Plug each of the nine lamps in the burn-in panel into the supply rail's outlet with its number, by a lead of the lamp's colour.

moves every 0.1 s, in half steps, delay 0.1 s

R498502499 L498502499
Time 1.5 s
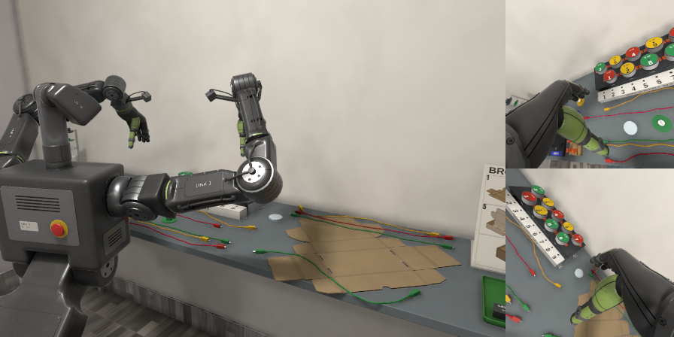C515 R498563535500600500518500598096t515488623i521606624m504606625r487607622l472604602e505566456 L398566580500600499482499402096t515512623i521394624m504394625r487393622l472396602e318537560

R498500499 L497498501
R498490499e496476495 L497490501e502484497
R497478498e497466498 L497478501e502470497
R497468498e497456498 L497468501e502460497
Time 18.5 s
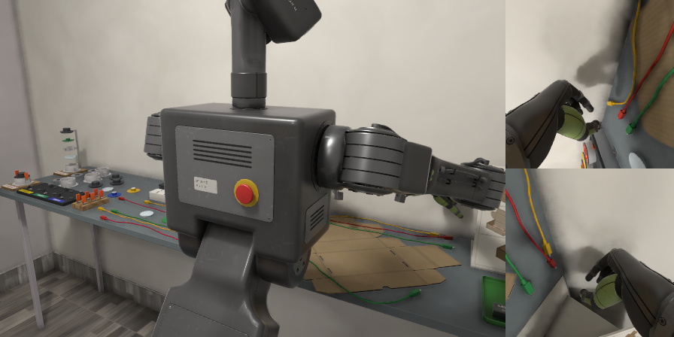C515 R660612524569570482527498596005t515531623i516559624m506544574r490541566l478540559e616563434 L550617582445570545438501422009t515471625i516437625m506457574r491460566l479461560e490561519

R502570515499490497500t499492502i498510503m500500501r500500501l501500501 L493550503502494501500
R501554503 L498536499502496501500
R499532497501496498500 L497522498
R498512499
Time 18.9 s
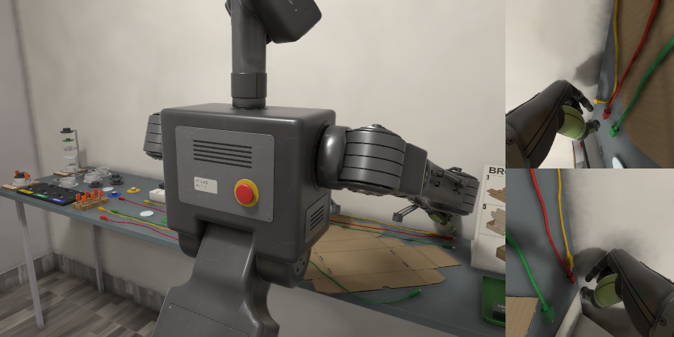C515 R661627530571568486521499598005t515532624i515561625m506544574r490540566l479539559e609569441 L548628584442568543442502419009t515470625i515437625m506457574r491460566l479461560e495567514

R499504497
hold
hold
hold
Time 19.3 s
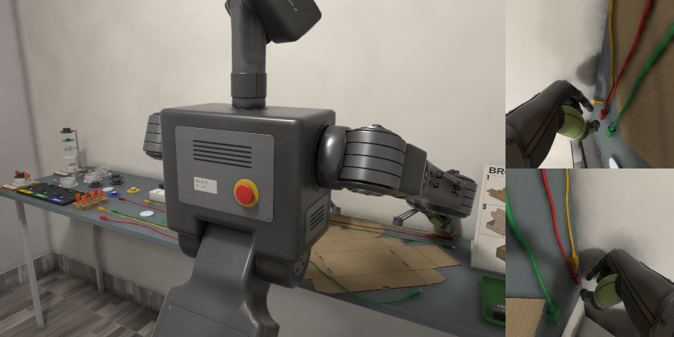C515 R661629530572568487519498598008t515529624i515563626m506544574r490540566l479539560e608570441 L547629583441568544442502419009t515470625i515437625m506457574r491460566l479461560e495568514

hold
hold
R498500499 L497502498
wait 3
R492506505 L494506501500498500500
R487514509499502497500 L493512503498496499500
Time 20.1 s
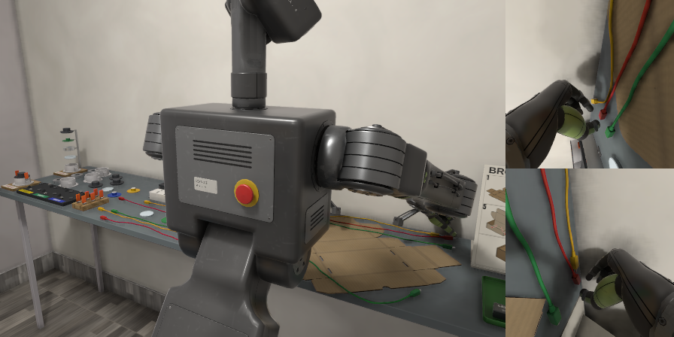C515 R661629530572568487519498598008t515529624i515563626m506544574r490540566l479539560e608570441 L547629583441568543442502419009t515470625i515437625m506457574r491460566l479461560e495568514

R490520505 L494520501
R494522501 L496522500
R498518499 L497518498
R496512500 L498512499
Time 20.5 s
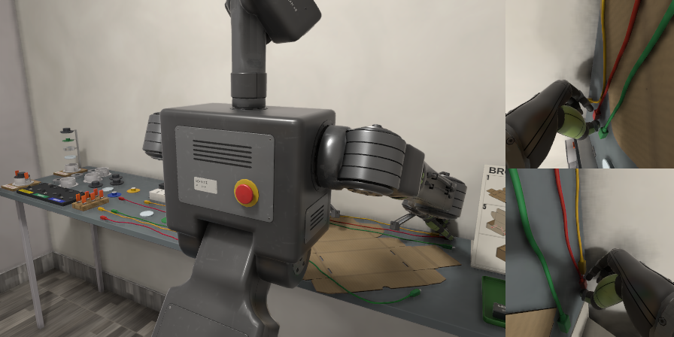C515 R659633531573567486520498598008t515529624i515563626m506544574r490540566l479539560e605572444 L546633584441569542443501418009t515470625i515437625m506457574r491460566l479461560e497570512

L498506499
Ri500501500 L498504499
R498504499t502500501
hold
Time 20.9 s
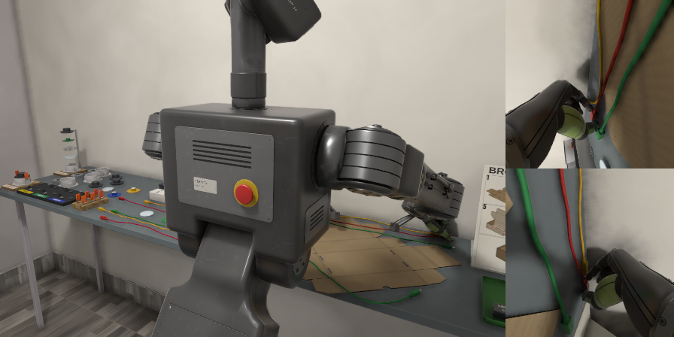C515 R659634531573567486520498598008t514530624i515563626m506544574r490540566l479539560e604572445 L547634584441569542443502418008t514470625i515437625m506457574r491460566l479461560e498571510

Rt502505500i501495500 Lt501494500i500503501
Rt501506500
Rt501506500i500494500 Li500504500
R499504497t501505500i501493500 Lt501494500i501507500m500500501
Rt501505500i501492500 Lt501494500i501507500
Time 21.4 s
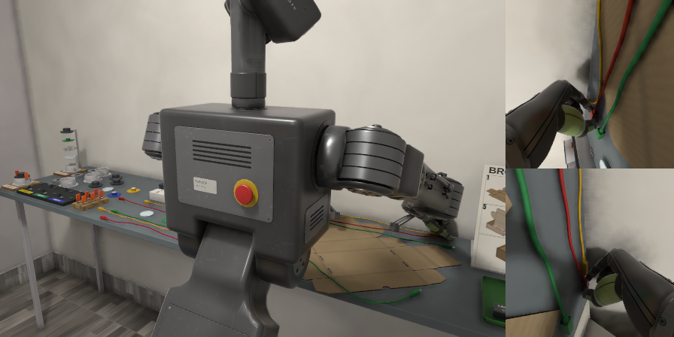C515 R659634531573567486520498598003t514534625i515561626m506544574r490540566l479539560e604572445 L547634584441569542443502418003t514465625i515438626m506457574r491460566l479461560e498571510

Rt501502499i501494499 Lt501496500i501507500
R499504497t501506498i501492497m500500499l500500499 Lt501495498i501506498m500500499
Rt502510496i502489495m500500497r500500497l500500497 Lt502491496i502510496m500500497r500500498l500499498
Rt502515495i502489495 Lt502487495i503513494r500500497l500500497
